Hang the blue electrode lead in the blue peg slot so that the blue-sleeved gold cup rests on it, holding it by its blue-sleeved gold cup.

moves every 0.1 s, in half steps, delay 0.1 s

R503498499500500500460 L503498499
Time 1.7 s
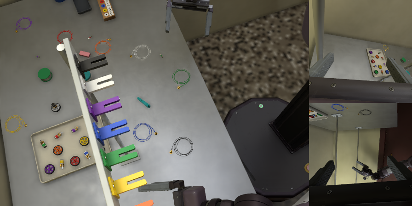C566 R511699394487530406599514491110e535602458 L484670260411546502487470595110e599688286

R503502495504502497460 L506500501
R499510488508508493460 L510502503499500497500
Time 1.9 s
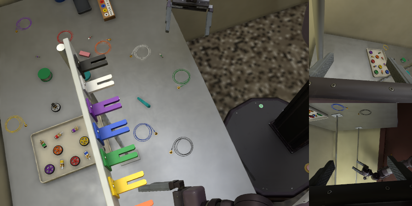C566 R511700393487531406599513491110e535602458 L484670260412547502487470595110e599688286

R497518479513512488500 L513506502
R498524472515516483460 L514506503497498496500
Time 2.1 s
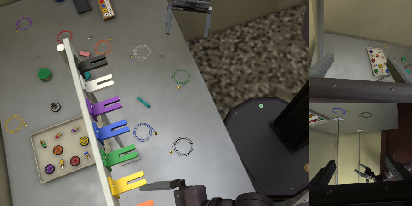C566 R510701392485534407599510488097e535601457 L485670261412548502487471595110e600688286

R498530468519520480460 L518508504498498495500
R496532467521524479460 L520508505498500495500
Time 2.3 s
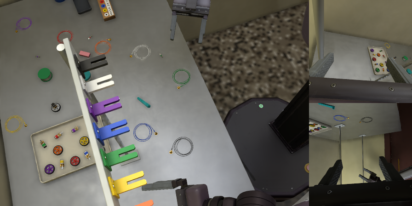C566 R510704388482541411598504482069e535600457 L486671261413549501485472595110e601688286

R496530467521526479460 L521512506496500494500
R496528467519526480468 L524512505496498494500
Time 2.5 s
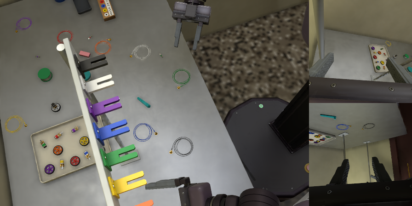C566 R509708385477550416596498473040e534599456 L488672262414551501485473595110e601689287

R496528467516528481500 L526514506497498492500
R496528467516530481500 L527516509497498492500e508506511
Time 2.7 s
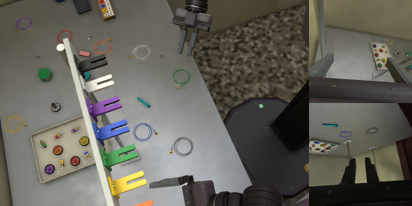C566 R508711381473557422593493463015e534599456 L490674262415553499483475595110e603690287

R496526467515530483500 L529516510496498491500e509506513
R496524469513530484500 L530518511496498491500
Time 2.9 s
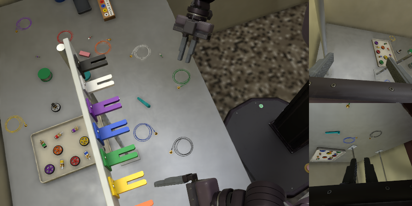C566 R508715377469563429587489452015e534601457 L493676264417556498482477595110e604690288

R496524469512532486500 L531518509496498489500
R496522469512534486500 L531518509496498489500
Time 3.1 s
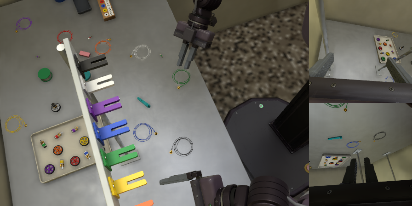C566 R507718374465568436580486442015e535605458 L496678265419559496480479596110e606691290

R496520469509534487500 L531518509496498489500
R497518470508534488500 L531518509494498490500
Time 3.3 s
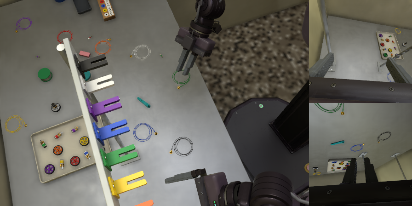C566 R506721370460574445568484429015e535614460 L500681266422563494478482596110e608692292

R497518470506536487500 L530518511494498490500
R497516470504536488500 L533518510496498489500
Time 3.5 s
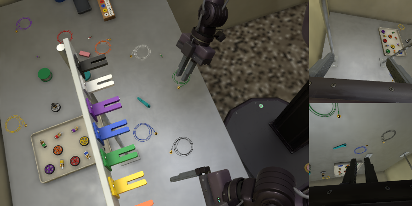C566 R506723366457577453557483420015e536623461 L503683267425565492477485596110e610693292

R496514471503536490500 L533518510496498489500
R496514473502538492500 L531518509496498489500
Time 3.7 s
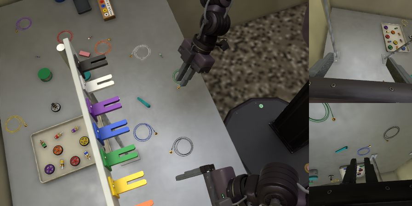C566 R505725364454578458548482414015e536627461 L506684268427568491476487596110e610693294

R496512471500538491500 L531518509496498489500
R496510471497536492500 L533518510496498491500
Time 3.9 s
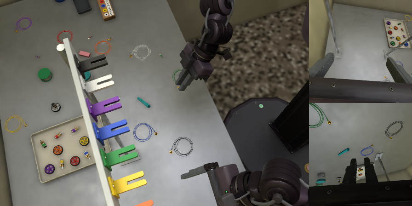C566 R504726361451580465535481408015e537637460 L509687269430570489474489596110e611693296

R496508473495536493500 L533518510496498491500
R497508474495536493500 L533520510496498489500
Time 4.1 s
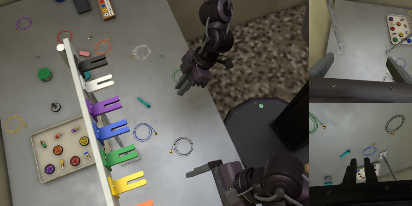C566 R503727357449581472517478404015e539650456 L513689271433573487473493596110e614694298

R496506476493536492500 L530518511496498489500
R496504476490536493500 L530518511495498488500
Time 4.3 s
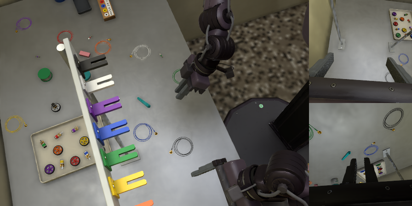C566 R503728355448582476507476403015e540654455 L516691272435575486472494596110e615694299

R496504478488536492500 L531516509494498490500e522504504
R496502478487534491500 L531518509496498491500e525504504
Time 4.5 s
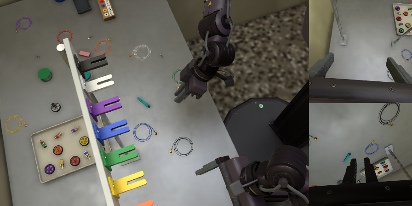C566 R502729353448583480493472404015e542661451 L519693273439577483471498596110e617695300

R497502479484532492500 L530516508496498491500e519500503
R496500478482532491500 L528514507497498492500e513500504
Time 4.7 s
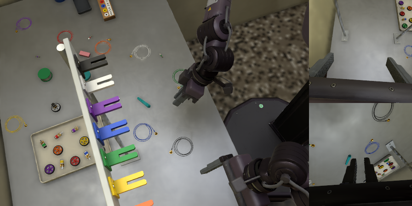C566 R501729350448584482480467408015e545667448 L522695274442579482471500596110e620695301

R493500479481530488500 L525514508497498492500e513500504
R494502481479528487500 L523514507497498492500
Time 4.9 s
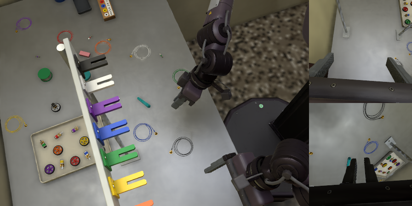C566 R500729347450585482464460415015e551675443 L525697275445581480470503595110e622696301

R493504483478526487500 L521510506496500494500
R493506483478524487500e559546462 L520510505498500495500
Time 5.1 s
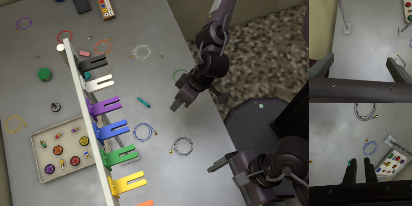C566 R499730346452585480456457421015e553677442 L527698275447582479469504595110e623696301

R491512482477522484500e562544457 L518508504498498495500
R491516482477520484500e555538454 L514506503
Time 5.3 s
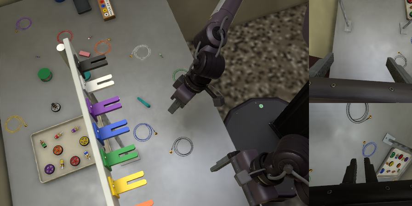C566 R498731343456586476445453432015e563684436 L529699276449583478469506595110e625696302

R491518487480516486500e541528458 L512506504499500497500
R494518490484510487500 L510506503499500497500
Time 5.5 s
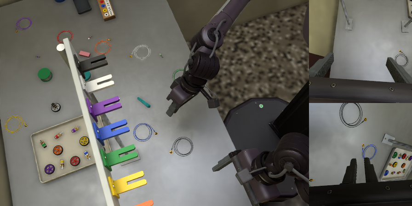C566 R497733342458587473439451438015e566686433 L530700276449583477469507595110e626696302

R496510494488506492500 L508502502499500497500
R500504496
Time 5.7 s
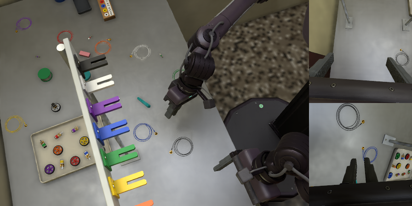C566 R496735341462587469434450443015e571689428 L531701277451584477469508595110e626696302

hold
hold
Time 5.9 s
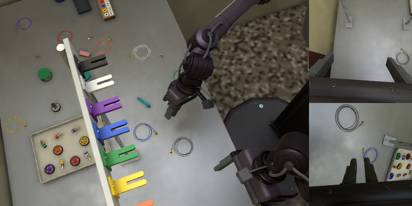C566 R496735341462587468434450443015e571689428 L531700277451584477469508595110e626696302

hold
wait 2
R504496500 L504498500
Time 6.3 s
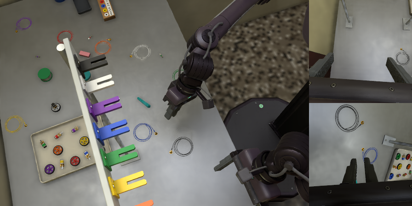C566 R496735341462587468434450443015e571689428 L531700277451584477469508595110e626696302

hold
hold
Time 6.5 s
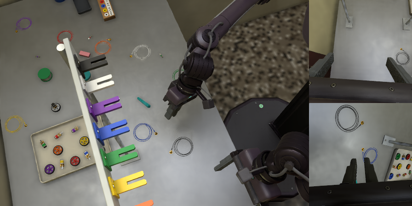C566 R496735341462587468434450443015e571689428 L531700277451584477469508595110e626696303

hold
R492506494505500494500
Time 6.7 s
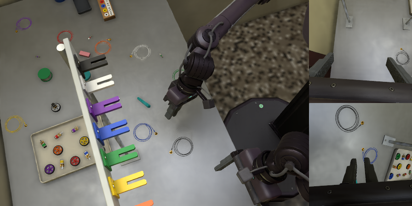C566 R496735341462587468434450443015e571689428 L531700277451584477469508595110e626696303

R480514486513498488500
R473522478518496482500
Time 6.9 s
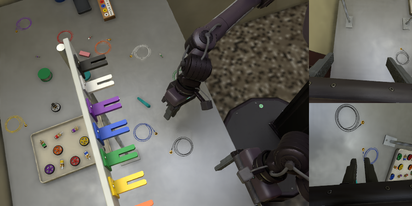C566 R495736340464589471433454442015e570690426 L531700277451584477469508595110e626696303

R469530473521496477500
R470534471524496474500
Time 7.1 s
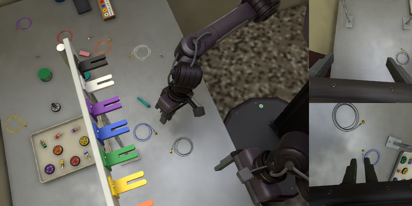C566 R491739338472593477431463438015e568694415 L531700277451584477469508595110e626696303

R472536475524496474500
R479536480521496475500
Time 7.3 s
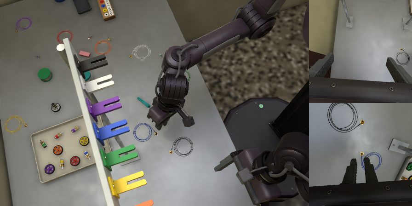C566 R487744334484598487429480433015e560694395 L531700276451584477469508595110e626696303

R485536486521498477500
R493530492516498481500
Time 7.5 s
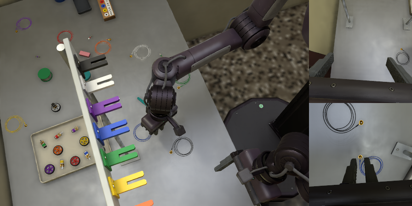C566 R485749332494600495428492431015e554692388 L531700277451584477469508595110e627696303

R498522499511500487500
R503512504505500494500
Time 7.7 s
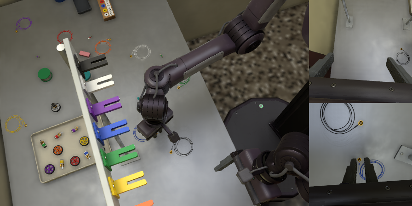C566 R485751331498600498428498430015e552691386 L531700277451584477469508595110e627696303

R504502502503500499500
R502498501
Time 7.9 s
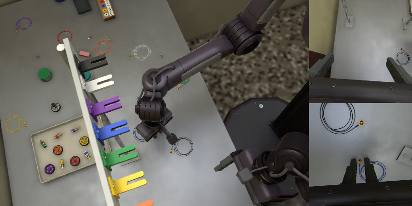C566 R485752332500600500428500430015e550691385 L531700277451584477469508595110e627696303

L502498501
hold
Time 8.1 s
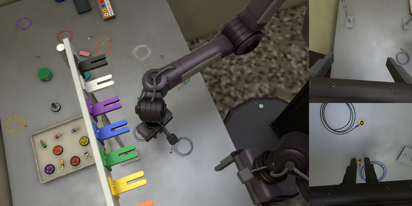C566 R485752332500600500428500431015e550690385 L531700277451584477469508595110e627696303

hold
R504506502
R506512501
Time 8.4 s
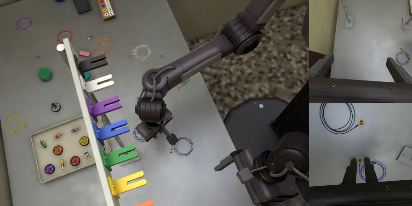C566 R485752332500600500428500431015e550690385 L531700277451584477469508595110e627696303

R504514500
R502514501
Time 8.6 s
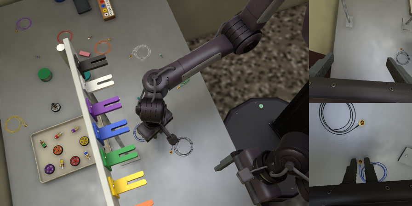C566 R485754332500600500428500431015e550690386 L531700277451584477469508595110e627696303

R502512501
R502510501
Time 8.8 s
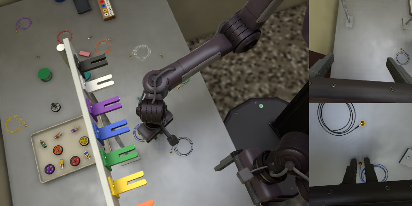C566 R485756332500600500428500431015e549690387 L531700277451584477469508595110e627696303

R502506501
R502504501
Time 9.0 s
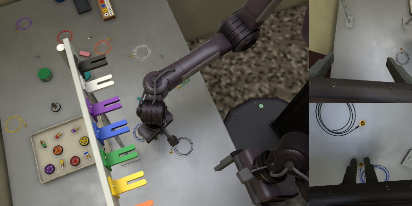C566 R485757332500600500428500431015e549690387 L531700277451584477469508595110e627696303

hold
hold
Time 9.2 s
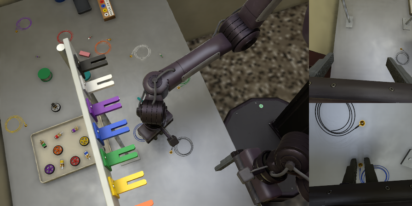C566 R485757332500600500428500431015e548690387 L531700277451584477469508595110e627696303

R502504501500500500497
hold
hold
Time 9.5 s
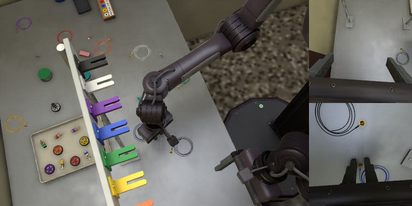C566 R485757332500600500428500431015e548690387 L531700277451584477469508595110e627696303

hold
R502504501500500500497
